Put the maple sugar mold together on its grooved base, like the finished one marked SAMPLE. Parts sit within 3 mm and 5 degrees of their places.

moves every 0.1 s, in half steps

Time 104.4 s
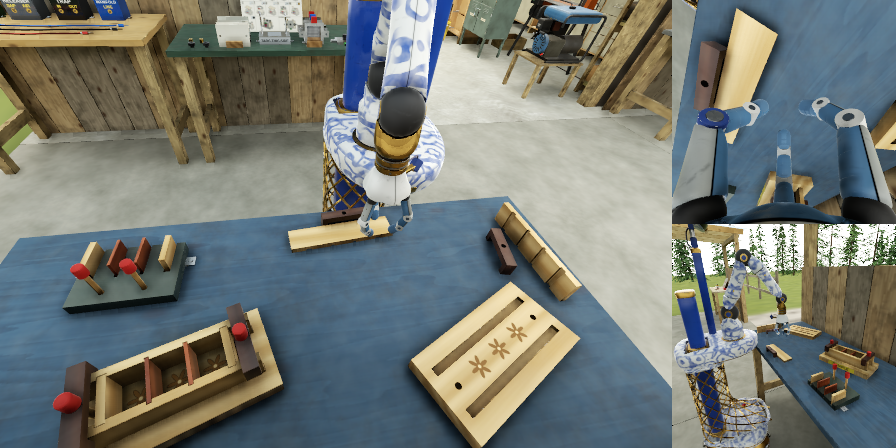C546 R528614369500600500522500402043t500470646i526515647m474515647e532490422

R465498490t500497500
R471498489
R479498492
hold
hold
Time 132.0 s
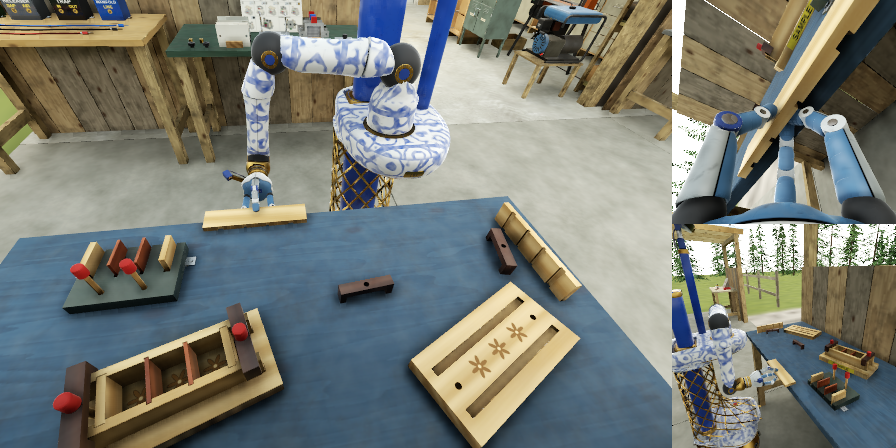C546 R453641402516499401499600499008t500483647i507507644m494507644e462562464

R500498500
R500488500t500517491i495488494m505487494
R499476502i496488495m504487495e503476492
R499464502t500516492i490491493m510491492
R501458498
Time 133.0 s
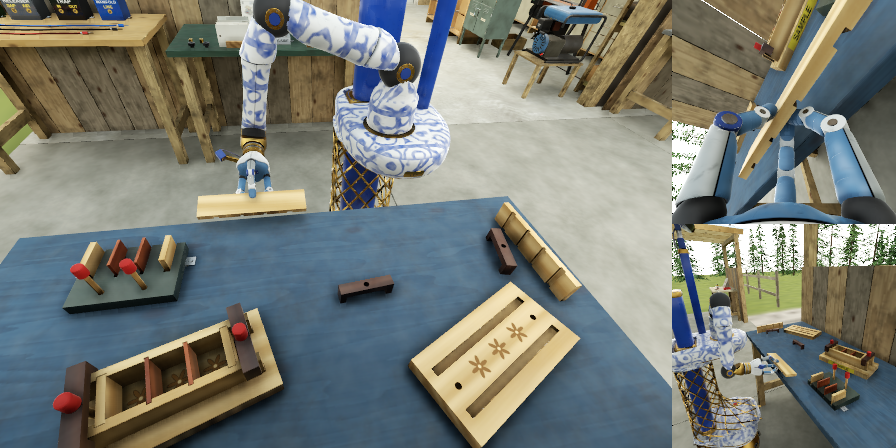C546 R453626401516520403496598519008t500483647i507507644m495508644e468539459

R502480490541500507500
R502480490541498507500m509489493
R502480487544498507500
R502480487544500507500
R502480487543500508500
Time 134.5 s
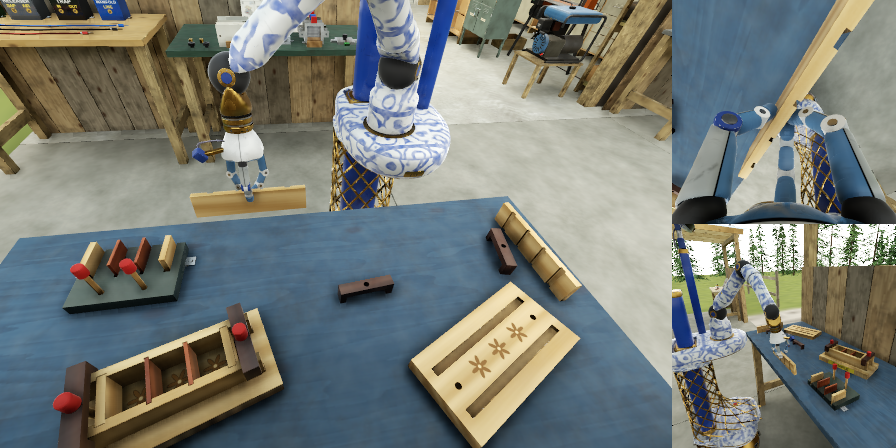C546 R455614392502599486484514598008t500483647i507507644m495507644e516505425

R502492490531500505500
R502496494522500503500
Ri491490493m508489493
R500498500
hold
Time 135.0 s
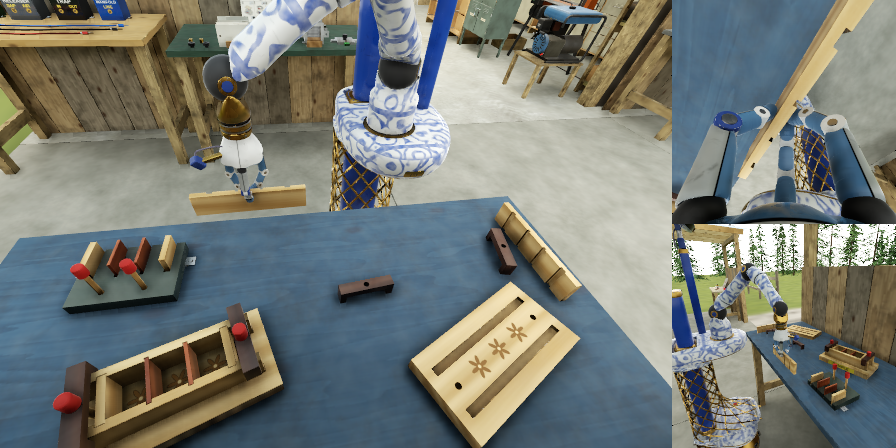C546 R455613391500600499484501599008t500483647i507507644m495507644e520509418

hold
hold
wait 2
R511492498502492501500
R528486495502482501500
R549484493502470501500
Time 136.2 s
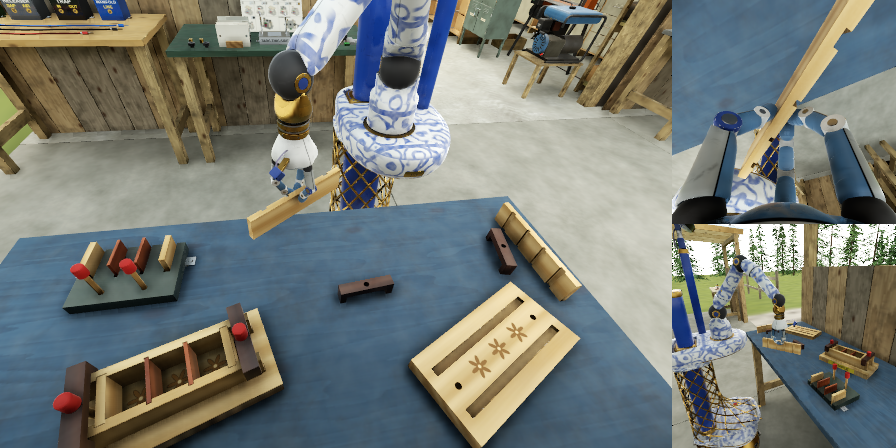C546 R486608386498600502424498566008t500483647i507507644m495507644e535498427

R610492482504430498500
R610494482504430498500m507488493
R610496482502432497500
R610496482502432497500
R610496482504430498500i490491493m510490493
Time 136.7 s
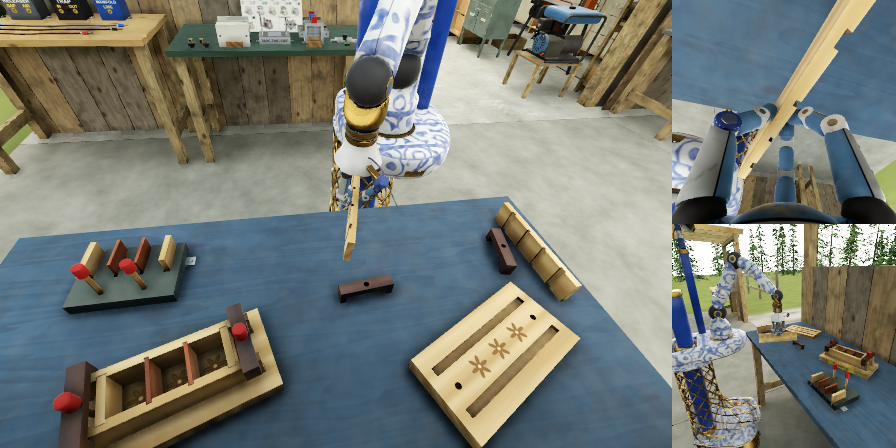C546 R517607381497600503400497503008t500483647i507507644m495507644e545493434

R610496482505430496500
R609496484505432496500
R609498484503432495500
R610498482503430495500
R610498482503430495500
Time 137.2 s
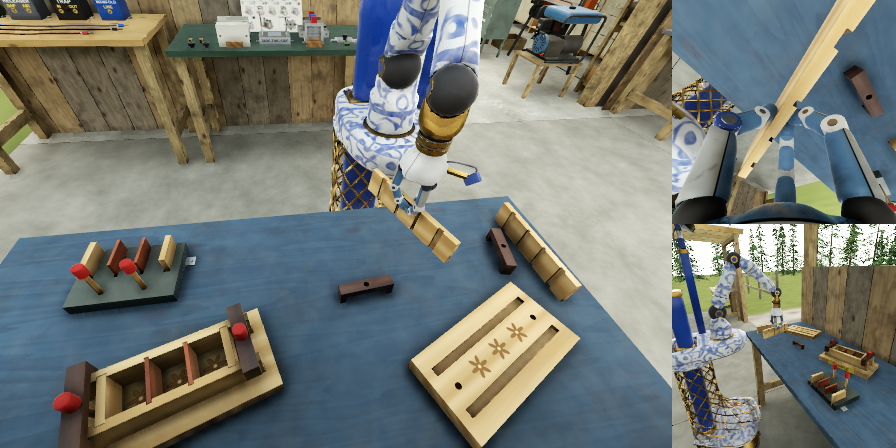C546 R548607376497600506420501439008t500483647i507507644m495507644e552492435

R609498484503432495500
R606498484503434495500
R591500486503442495500
R574500489502454497500i491492493m509490492
R552498492502468497500
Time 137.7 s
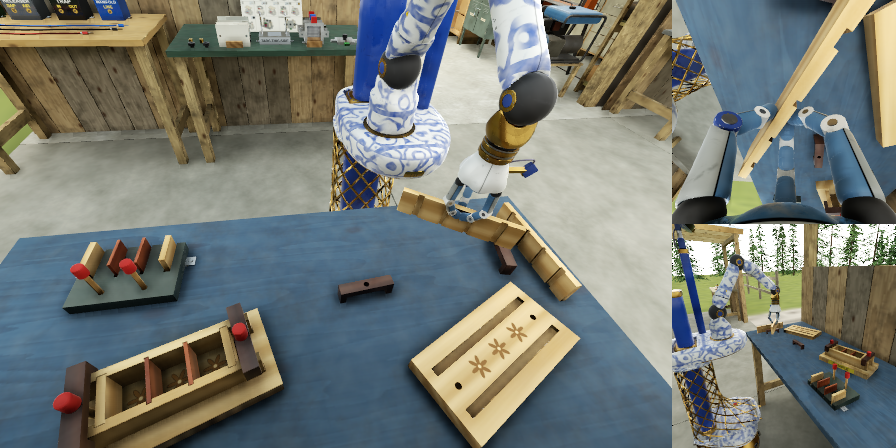C546 R573607372496600507464505407008t500483647i507507644m495507644e559496431

R531498495501480498500
R514500498
R506498499500498497500i490491493m510490492
R500498500
hold
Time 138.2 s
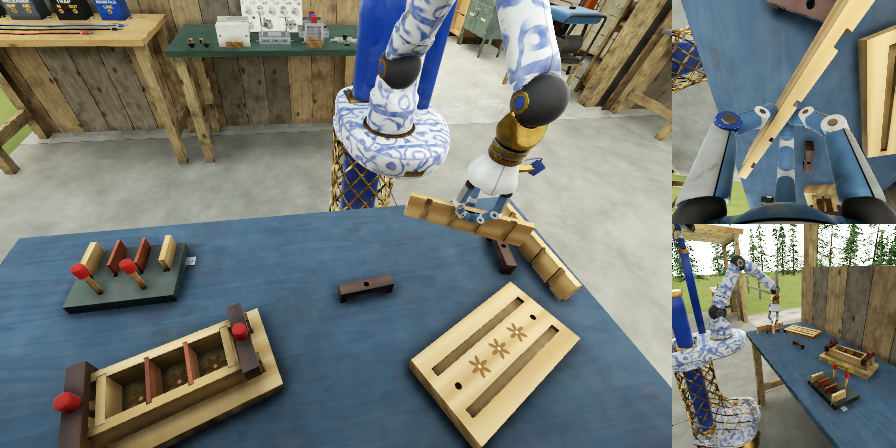C546 R576607371497600507470506405008t500483647i507507644m495507644e560496430

hold
hold
B502498500
B508491500
B516481500
B523472500
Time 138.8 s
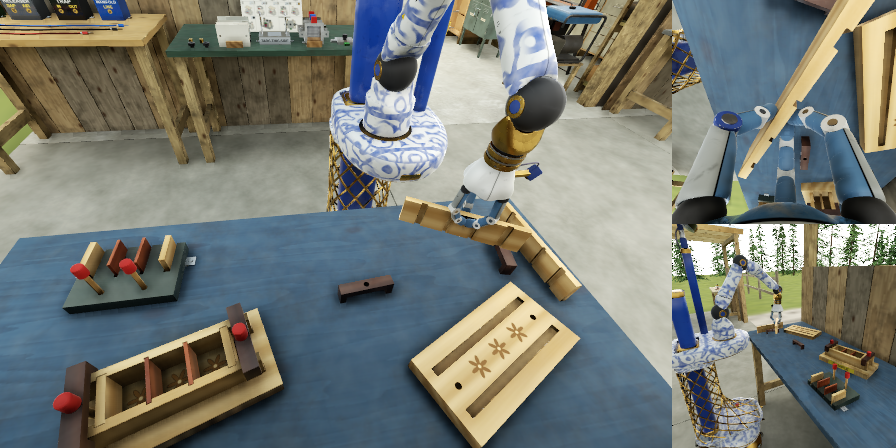C546 R571607365497600507470506405008t500483647i507507644m495507644e556496425

B529465500
B535459500
B538455500
B539453501
B539454501
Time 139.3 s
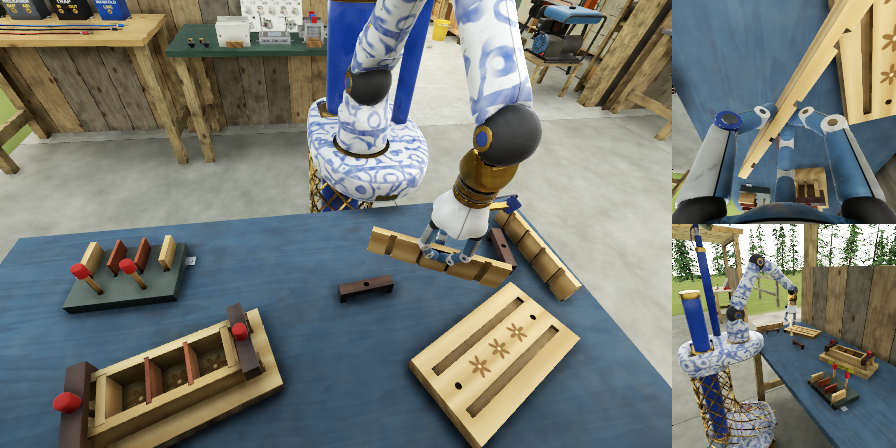C546 R550607342497600507470506405008t500483647i507507644m495507644e537496403

B536457500
B532462500
B526469500
B519478500
B511488500
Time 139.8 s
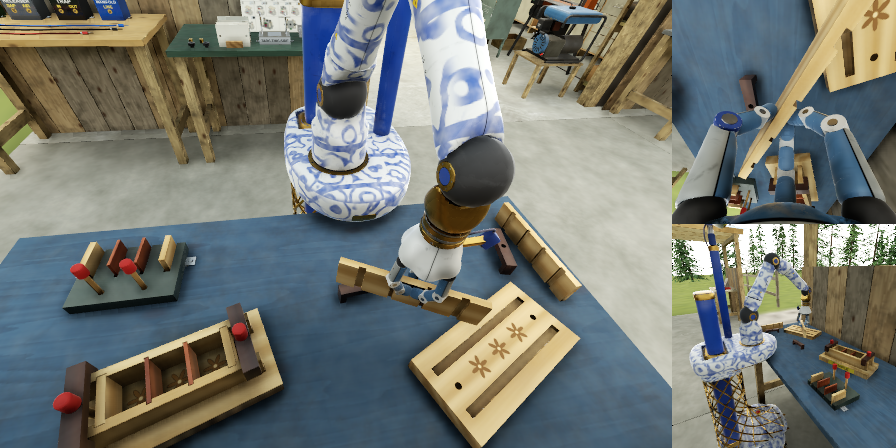C546 R536607324497600507470506405008t500483647i507507644m495507644e521496384

hold
hold
hold
hold
hold
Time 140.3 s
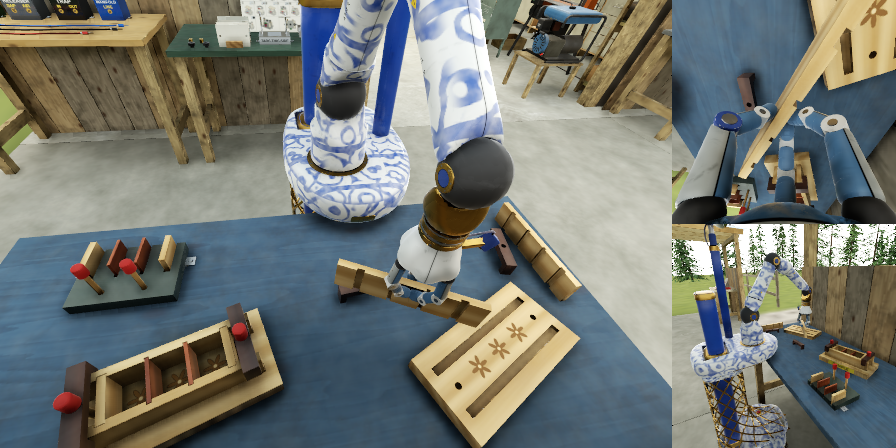C546 R536607324497600507470506405008t500483647i507507644m495507644e520496382

hold
R511498498500492500500
R525498496501484498500
R543500494501474498500
R559500493501464498500
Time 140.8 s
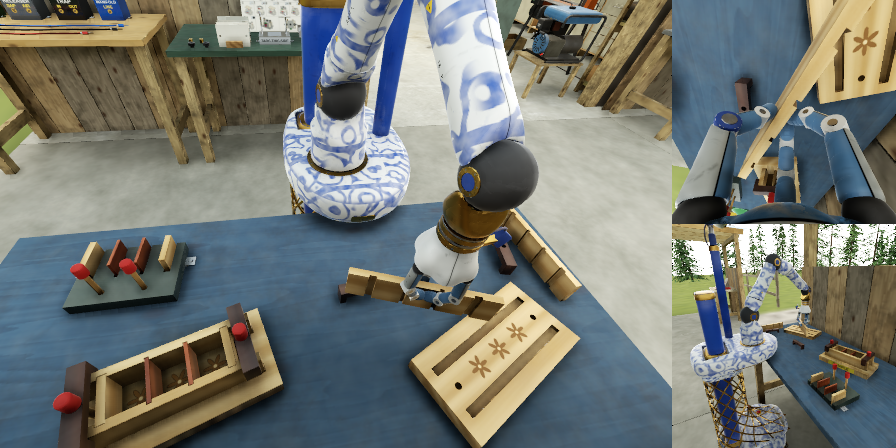C546 R543607323496600507485507401008t500483647i507507644m495507644e522497381

R577498488501452496500
R590500487502442494500
R595502486501440496500
R594504488501442496500
R583510490501448496500
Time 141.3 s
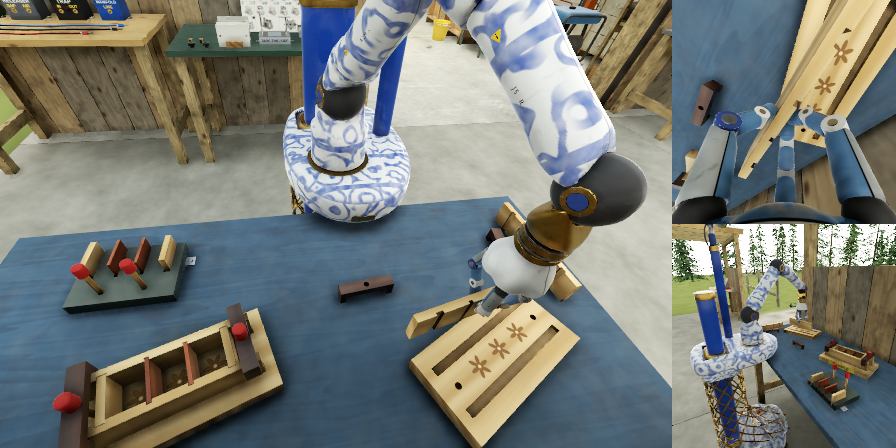C546 R568608319496600507539508408008t500483647i507507644m495507644e530505374

R566518490501458496500
R543528494502472497500
R522534496500486497500
R508530499
R502522501
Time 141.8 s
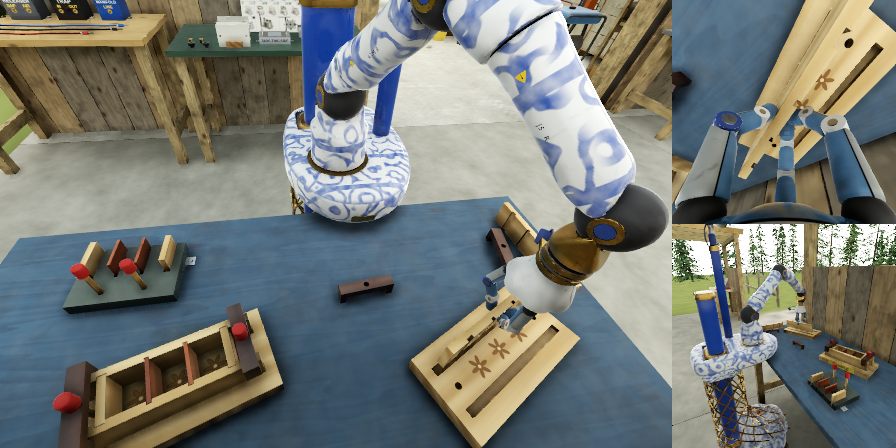C546 R576615318496600507555508417008t500483647i507507644m495507644e536512369

R500512500500500500500
Rt500517491m509489492
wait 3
Ri489490492m510488492
hold
hold
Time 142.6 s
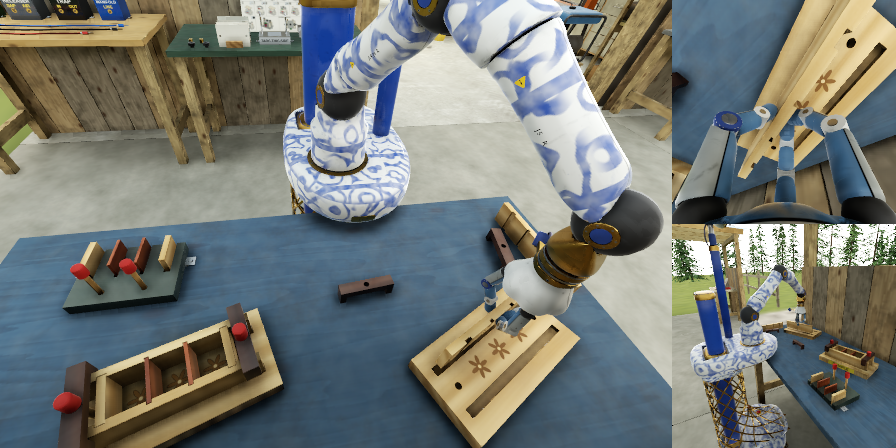C546 R576617318496600507555508417008t500483647i507507644m495507644e536513368

R497508498
R496516495
R496518495497498500500
R498516496
R498514499
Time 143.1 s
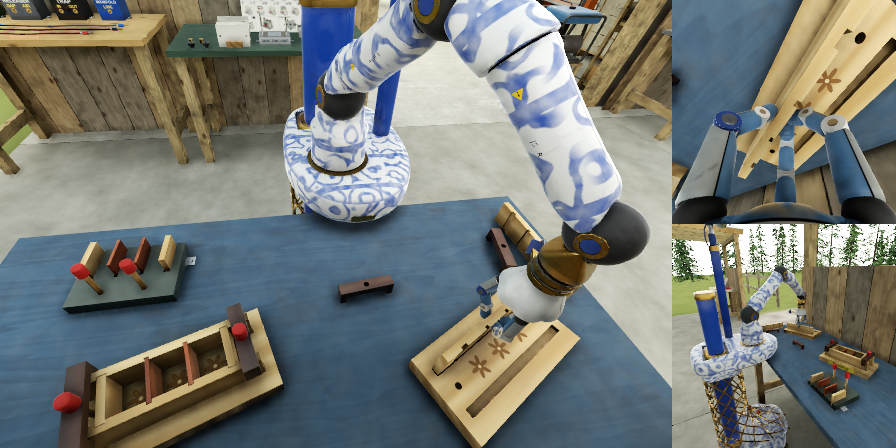C546 R576621316496600506556507417008t500483647i507507644m495507644e537514367

R498512499
hold
hold
hold
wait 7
R502494501
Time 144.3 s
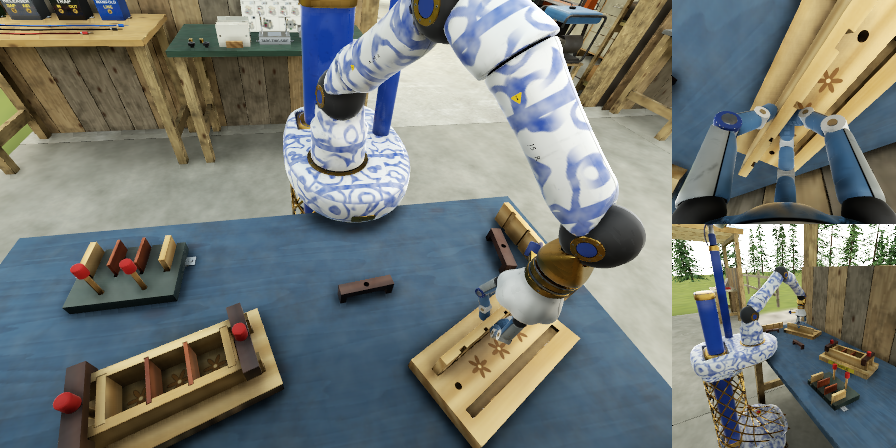C546 R576622316496600506556507417008t500483647i506507644m495507644e537515366

R502486501t500517491m511488491
R500488500499500502500
R500494500498500503500
R502502501498500503500
R500506503
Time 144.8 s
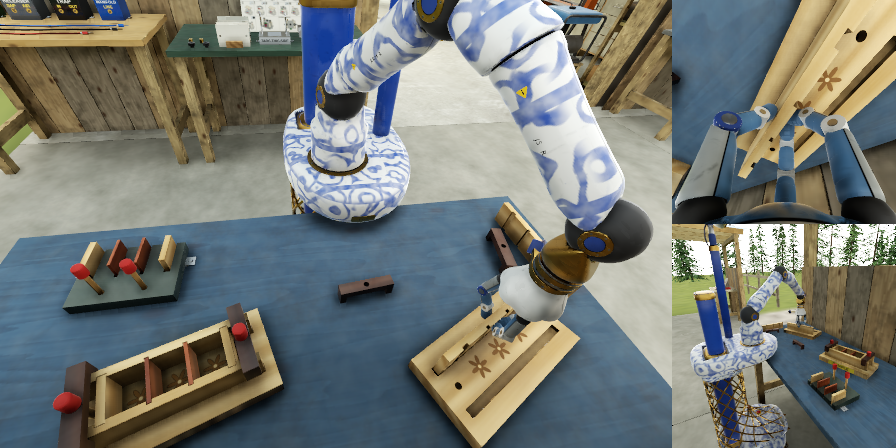C546 R576621316494600504556507417008t500483647i507507644m495507644e537514367

R499510502497500500500
R500512500
hold
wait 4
R500502500t500509496i494495496m506493496
R500504500t500501500i499500500m501500500
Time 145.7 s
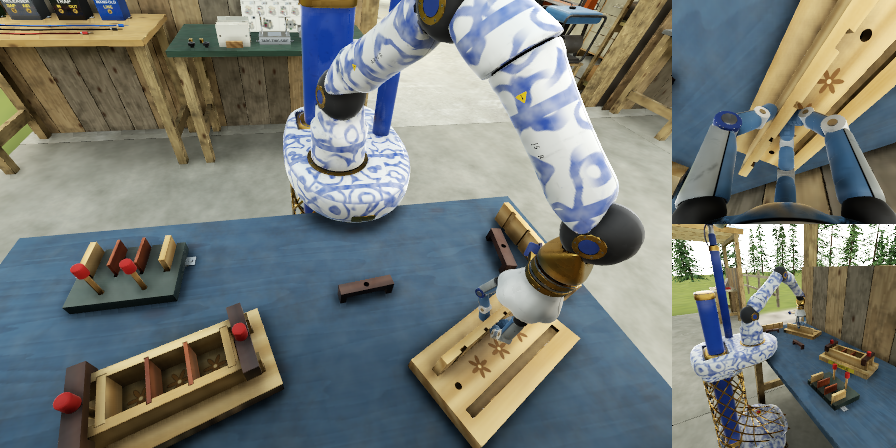C546 R576623316494600503556506417008t500483647i507508644m495508644e538515367

Rt500499500i501500500m499500500
Rt500499500i502501500m498501500
Rt500498499
Rt500498500i502501500m498501500
Rt500495499i508502501m491503501
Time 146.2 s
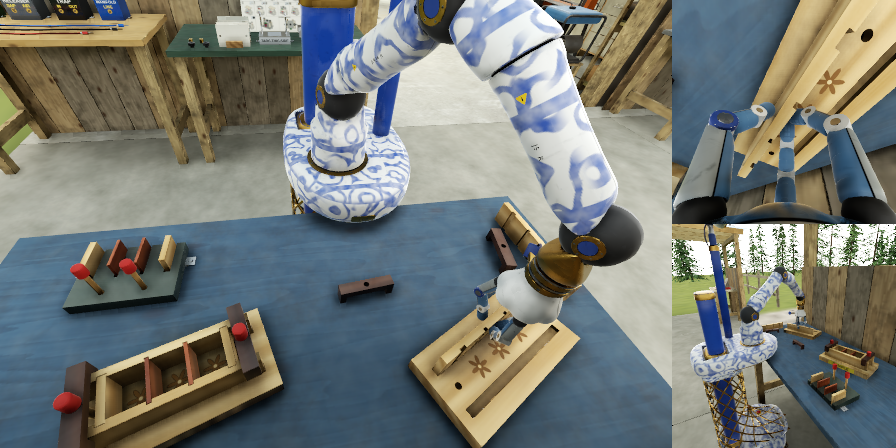C546 R576623316494600503556506417014t500479647i509509644m492509644e538515367

Rt500497500i509502502m489503502
Rt500499499m491502502
R499498502t500499500i506502502m493501502
R500486500t500497500i506502501m494502501
R500470500i505502501
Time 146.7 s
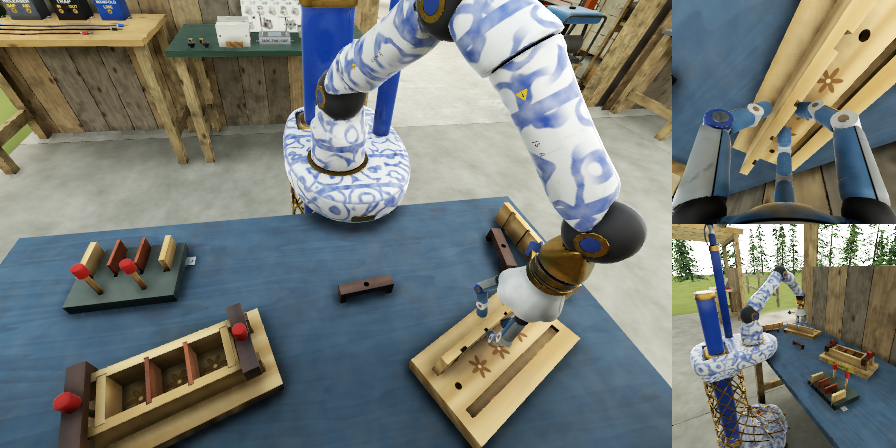C546 R576621316494600503556506417032t500475647i520512646m480512647e538514368

R504460505500498500500
R511456512501492498500i502501500
R529464532501480498500m499500500
R545472554501468498500
R563482574502456497500
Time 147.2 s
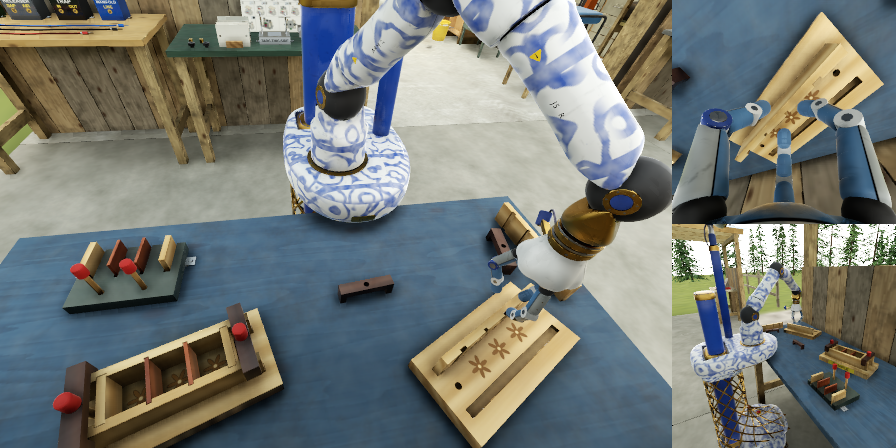C546 R584611326495600503570505429036t500474647i523513646m478513647e538509373

R574492586502448497500
R579498590501446496500
R580498591501444496500
R579500592501446496500
R579502592501446496500
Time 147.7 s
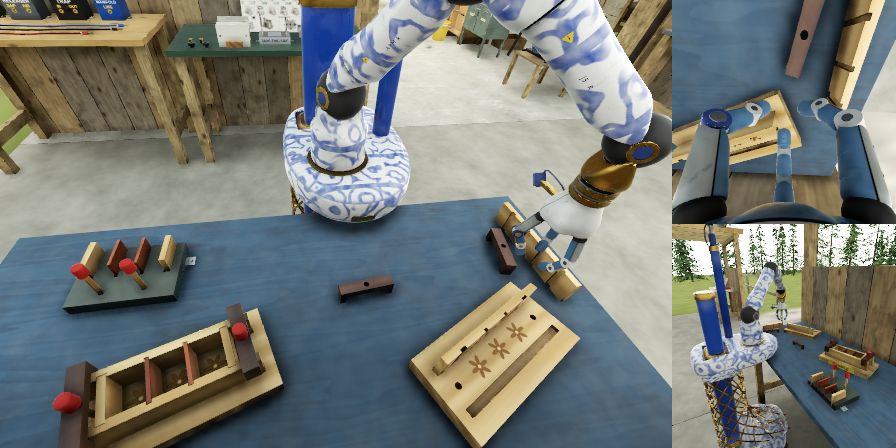C546 R606611351497600501597503475036t500474647i523513646m477513647e545507381

R579506590501446496500
R574510586501448496500
R563516574500456497500
R550520557500466497500
R531522536500478497500
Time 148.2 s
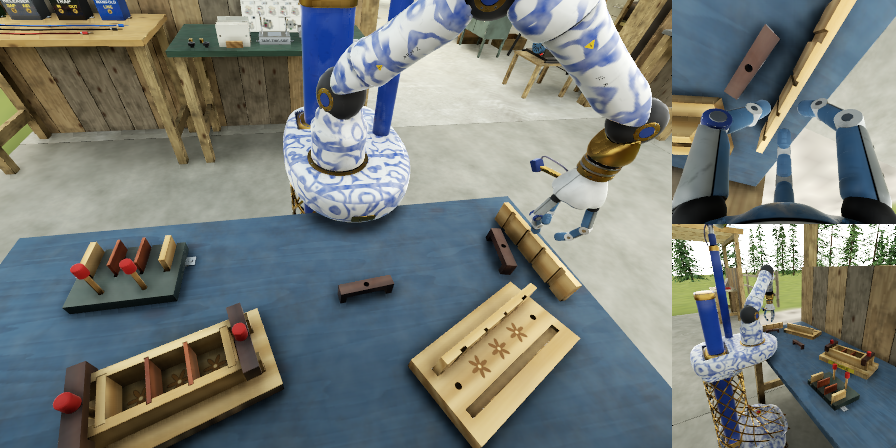C546 R624615370499600500599501516036t500474647i523513646m477513647e555512385

R515520518500488497500
R504512508
hold
R498498499500500500500
hold
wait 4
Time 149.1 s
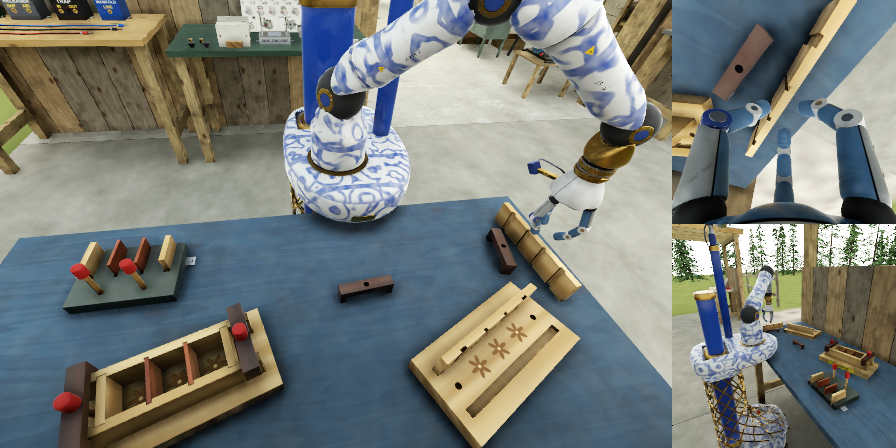C546 R625617372500600500598500520036t500474647i523513646m477513647e557513385

R500500497
hold
hold
hold
R501510498
R501522496
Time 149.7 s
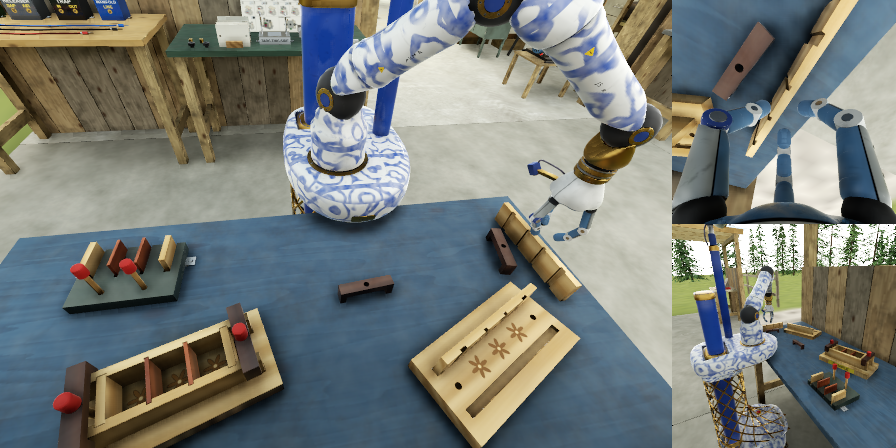C546 R625618371500600500598500520036t500474647i523513646m477513647e557514385

R501532496
R500538497
R501532498
R500524500t500503500i498499500m502498500
R499514502t500509500i493496500m507496500
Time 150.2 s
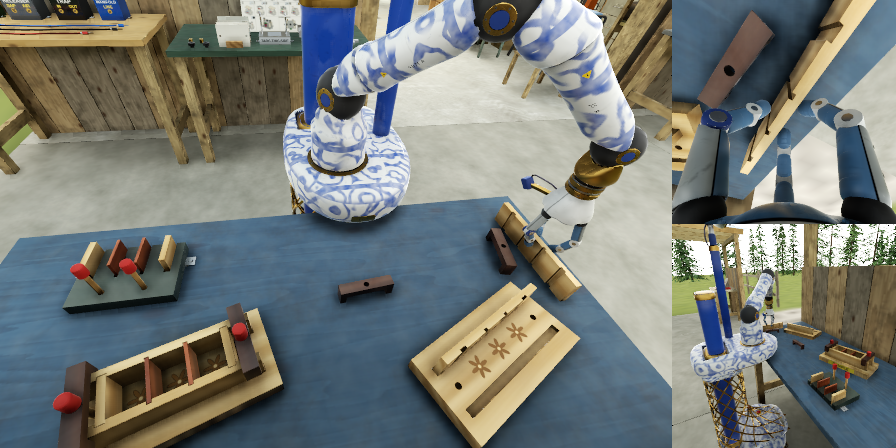C546 R625627370500600500598500520036t500474647i523513646m478513647e560518383

R499508502t500512500i490494500m510494500
R500502500t500508500i490494500m510494500
Rt500503500i495497500m505497500
Rt500505497i496497497m505496497
Rt500514493i488491492m513491491
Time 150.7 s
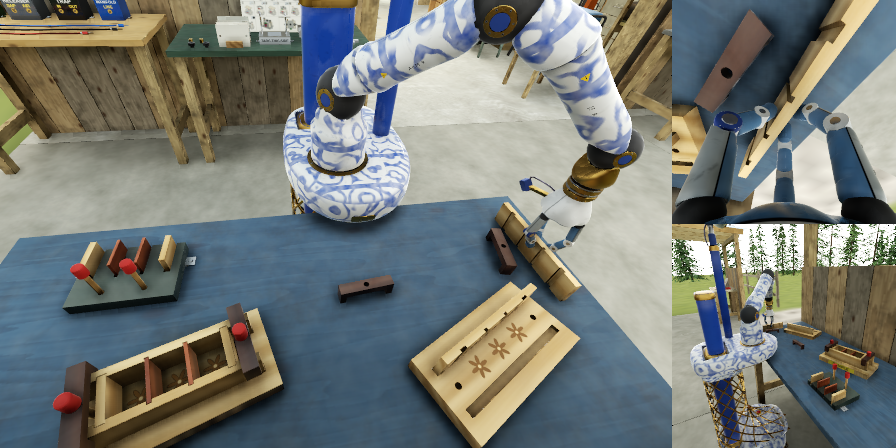C546 R625628371500600500598500520017t500482648i513509647m487509647e560518383

Rt500521489i481487486m520487486
Ri481487487m519487487
R500496500t500521488i485487488m515487488
R500484500t500521489i486487489m513487489
R498468499t500520489
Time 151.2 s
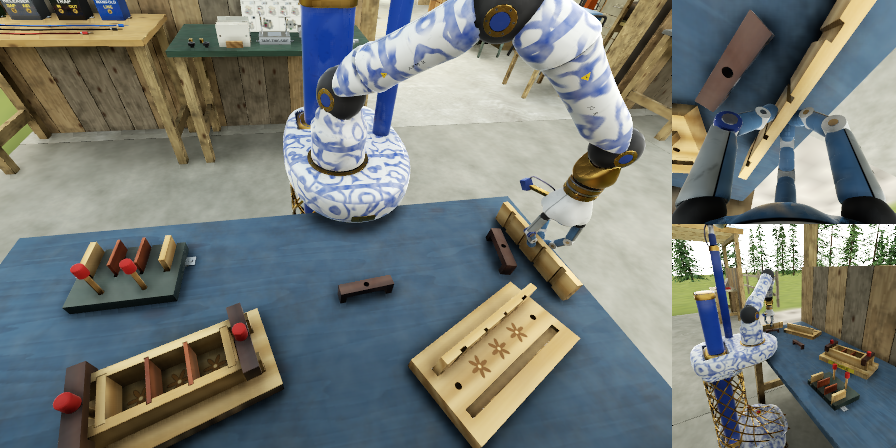C546 R625627370500600500598500520008t500484647i506508643m495508643e560518383

R496444492500502500500i487487490m512487490
R491424481500508500500
R477416459500520500500
R464418436502530501500
R452434415502540501500
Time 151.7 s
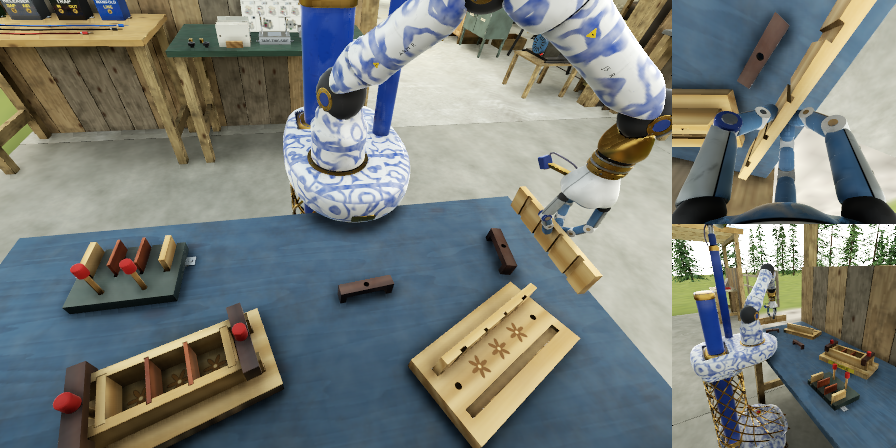C546 R620607362500600500600500506008t500484647i506508643m495508643e551509384

R445454400502548501500i488487490m511486490
R440474394502550501500
R439484391500552500500
R439492391499552502500
R439498391500552503500
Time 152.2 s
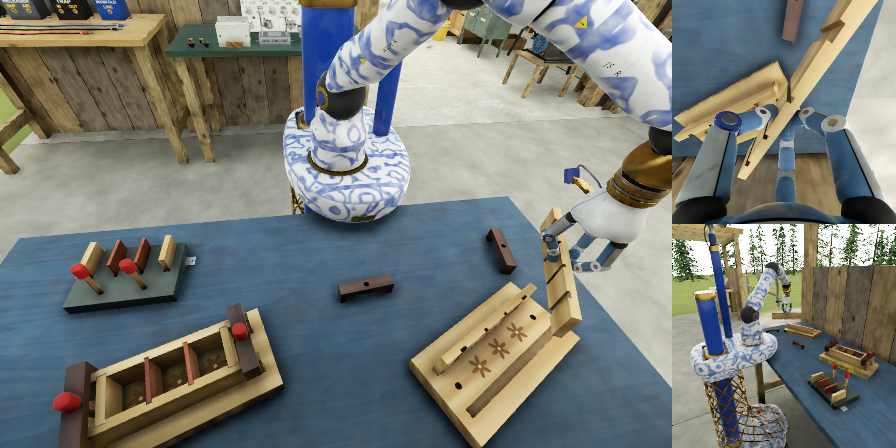C546 R604600333500600501591500458008t500484647i506508643m494508643e543508377

R442504395502550501500i489486490
R443506396500548500500
R450516408499544502500
R456526423499538502500m510485490
R467538443499528502500
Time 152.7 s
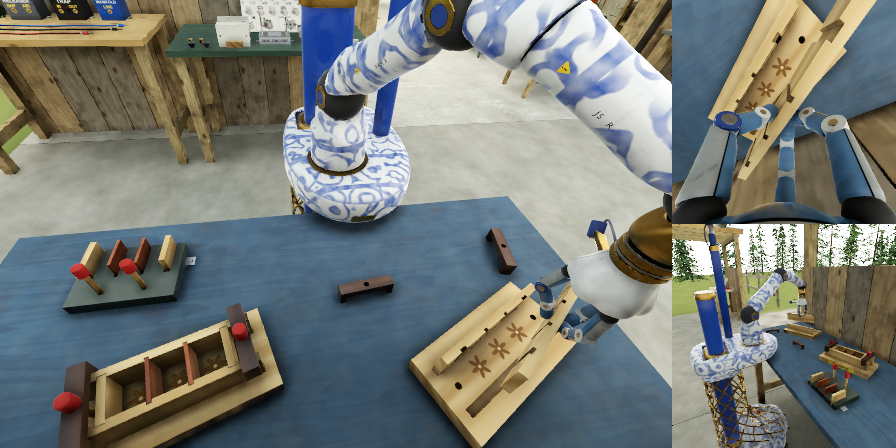C546 R589604307500600502564502423008t500484647i506508643m494508643e540518366

R476546461499520502500
R488546479498512499500t500520490i487488490m513488490
R496542492
R497534498
R500526500
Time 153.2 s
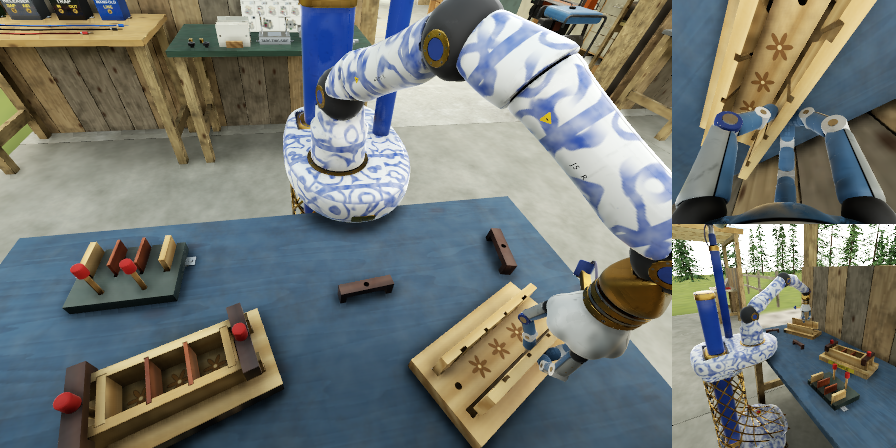C546 R586616301500600502556502417008t500484647i506508643m495508643e541524361

R500514500
hold
Rt500518490i488488490m512488490
hold
Rm511488491
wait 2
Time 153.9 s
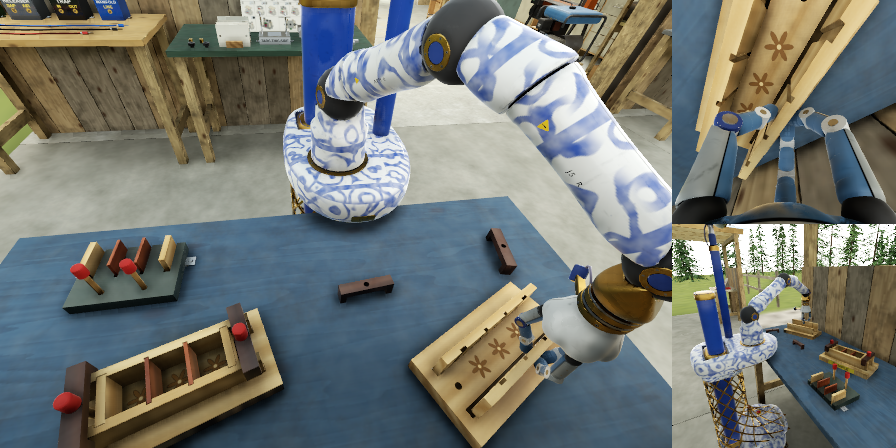C546 R586618301500600502557501418008t500484647i506508643m494508643e541525361

R500506500505500503500
R502512501508502506500
R503516500507502505500
R500514500502500504500
R500512500
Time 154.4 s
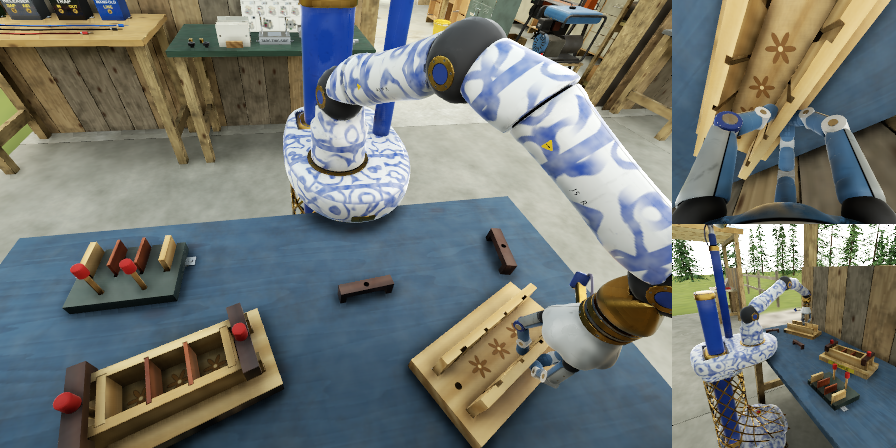C546 R586621301496600506556507417008t500484647i506508643m494508643e543530359

R500510500500500500500
hold
R500500500
hold
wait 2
R499502502t500514493i491491493m509491493
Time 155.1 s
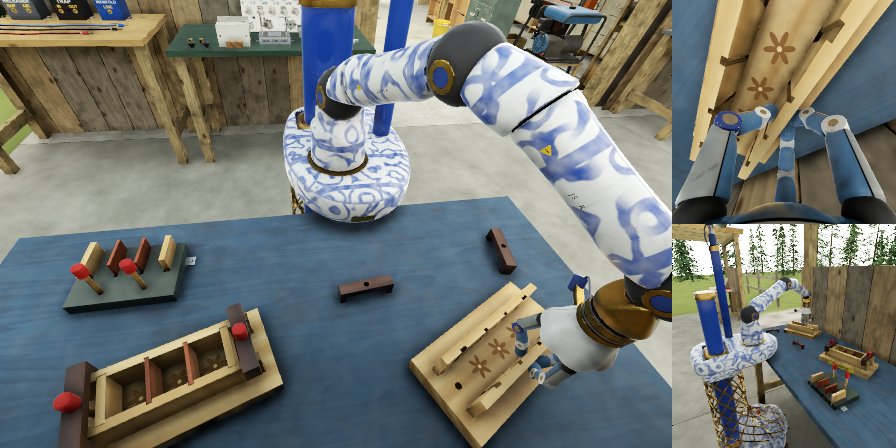C546 R586622301496600506556507417008t500484647i506508643m494508643e544531358

Rt500505498i497497498m503497498
R498502499t500499500i501500500m499500500
Rt500499500i501501500m499501500
Rt500498500i502501500m498501500
Rt500498500i502501500m498501500
Rt500496500i505502501m494502501
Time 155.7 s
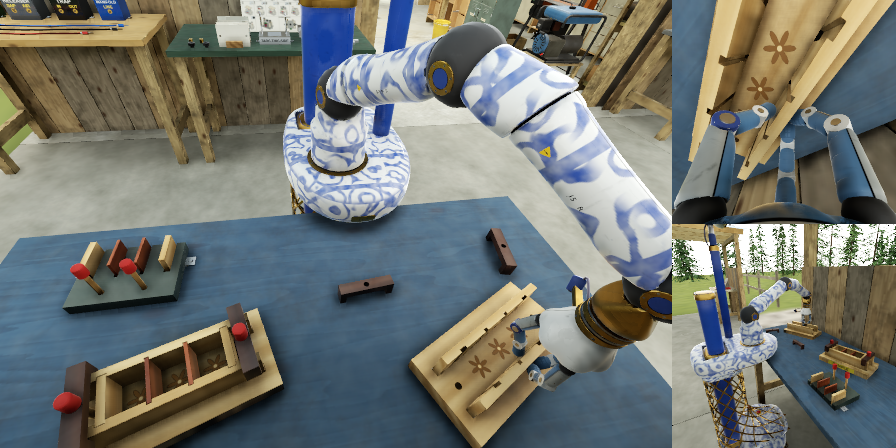C546 R586623301496600506556507417014t500481647i508510644m492510643e544531358

Rt500497499i508502502m491502502
Ri508501502m491501502
R502496501i507500502m493500502
R500484500t500496500i508502501m493502501
R497468500i506502501m494502501
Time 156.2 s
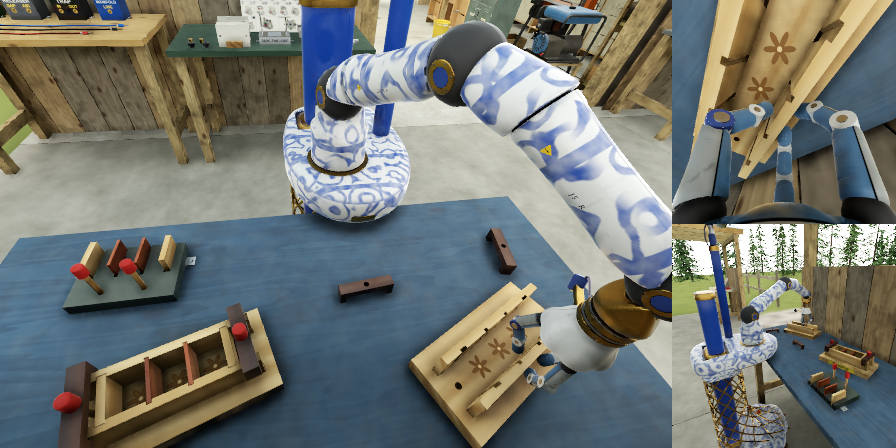C546 R586622301496600506556507417028t500477646i518511646m482511646e544531358

R490454503500502500500
R478444507500506500500
R448446512500514500500
R419454519499522502500
R395464524499528502500t500504499i496497499m504497499
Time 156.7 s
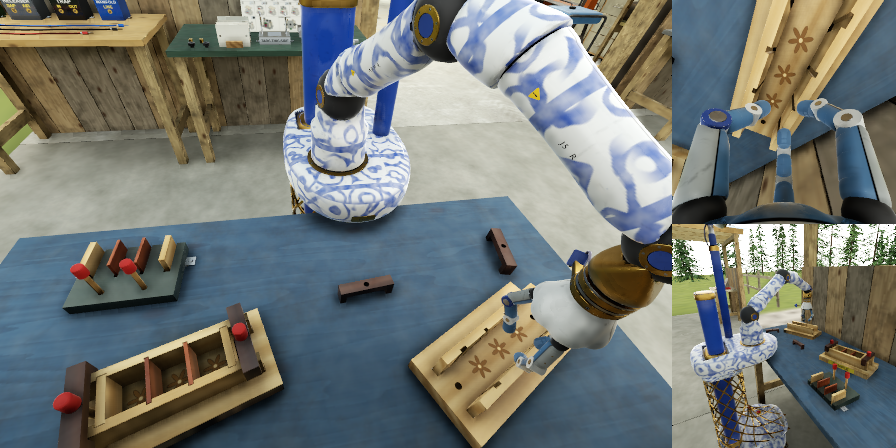C546 R575608304497600505547506412036t500474647i522513646m478513646e536517364

R383474528500532503500t500501500i499499500m501499500
R377482529500534503500t500503499i496498499m504498499
R376486527500534503500t500499501i501501501m499501501
R374490529499534502500
R376494527499534502500
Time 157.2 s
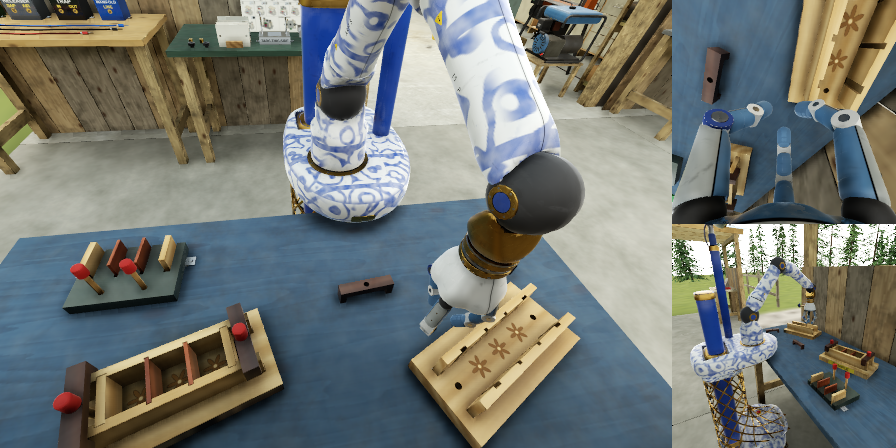C546 R541603312498600504517505402032t500475647i520512647m479512647e520501376

R376498527500534503500
R376498527500534503500
R374498529500534503500
R377500529499534502500
R378500527499534502500
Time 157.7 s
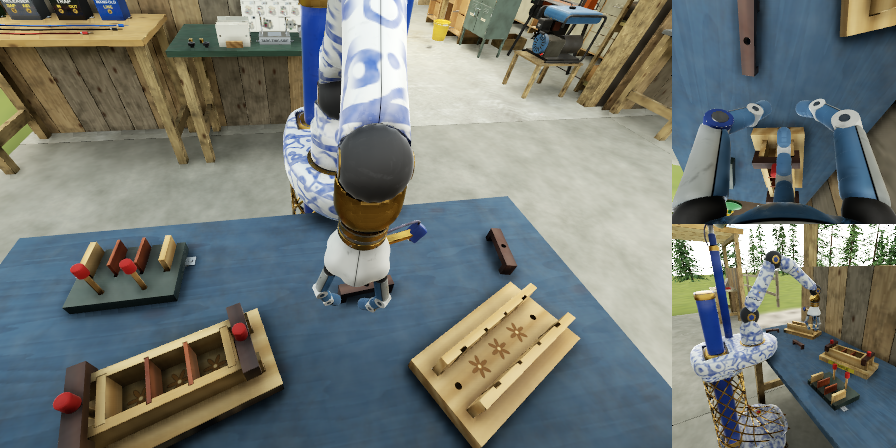C546 R507603320499600504484504401033t500475647i521512647m479512647e509494384

R377500529499532502500
R376500530500532503500
R377498529499534504500
R377500529498534503500
R377500529499534502500
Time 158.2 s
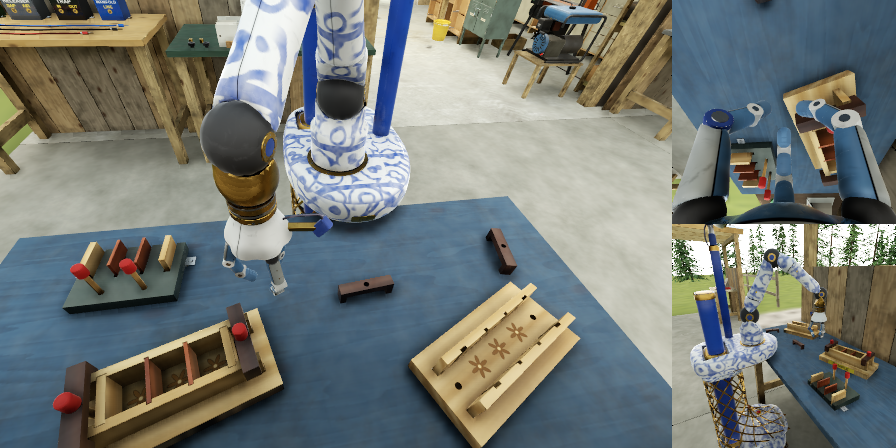C546 R473603328499600503453502412033t500475647i521512647m479512647e499493387

R378500527499532502500
R378500527499532502500
R377498529499534502500
R377500529499534502500
R377500529499534502500
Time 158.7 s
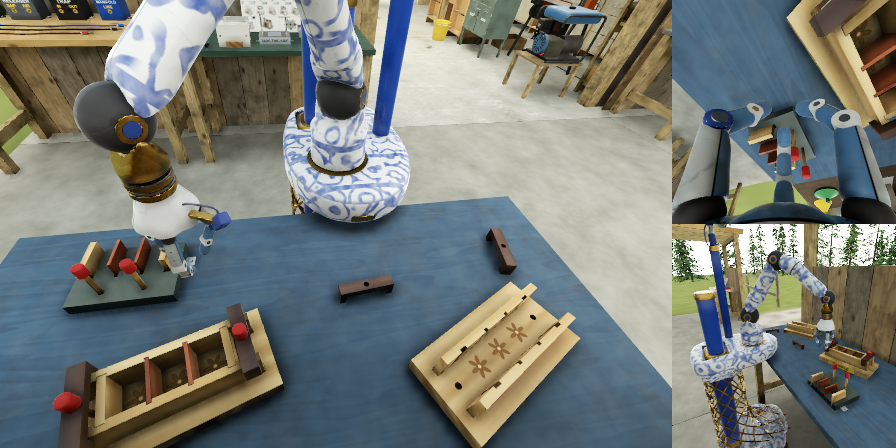C546 R439603336500600502427501431033t500475647i521512647m479512647e487497384

R377500529499532502500
R377500529499532502500
R377500529499534502500
R377504529498534503500
R377508529496532502500
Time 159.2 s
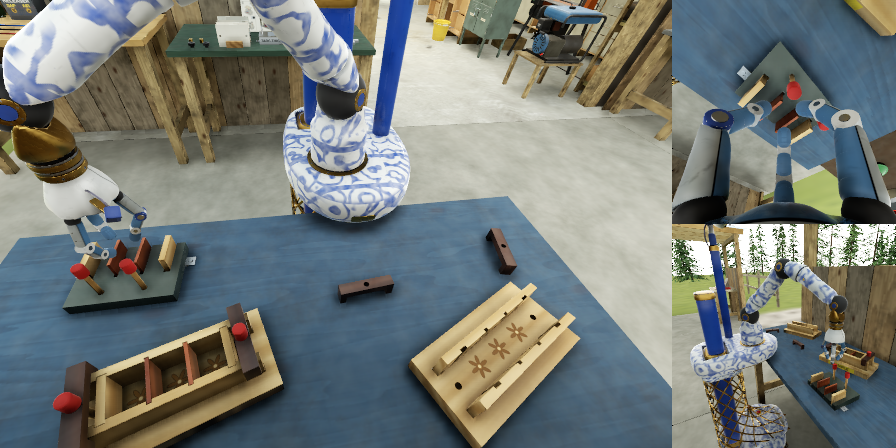C546 R404603345500600502409501458033t500475647i521512647m479512647e469507380

R383518528497532500500
R390530525499530502500
R412544521499524502500
R439554513499518502500
R468546507
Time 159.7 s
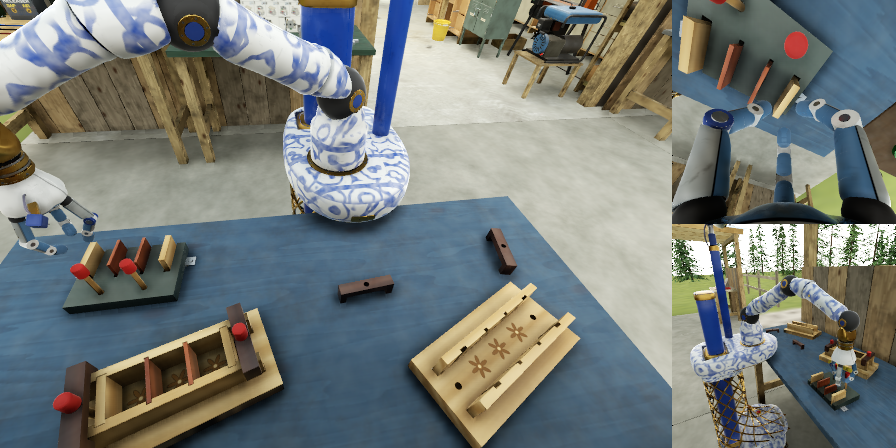C546 R378613351501600501402501482033t500475647i521512647m479512647e450526378

R487534501498502503500
R498516499
R501504498
hold
hold
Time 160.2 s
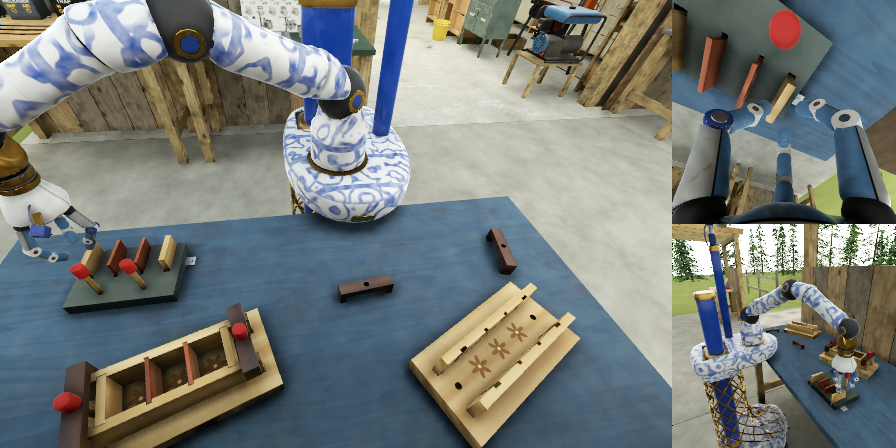C546 R376617352500600500401500483033t500475647i521512647m479512647e448528378

hold
R502508501
R502520504
R500528503
R500532503500498500500
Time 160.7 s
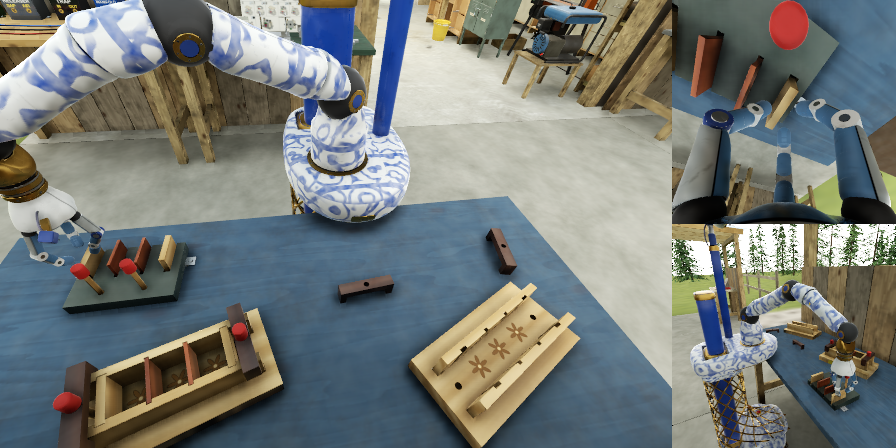C546 R376622352500600500401500483033t500475647i521512647m479512647e448529378

R500530503
R499522502t500504500i497498500m503498500
R500512500t500509500i492495500m508495500
Rt500504499i496498499m503498499
R502502501t500510496i487493494m513493494
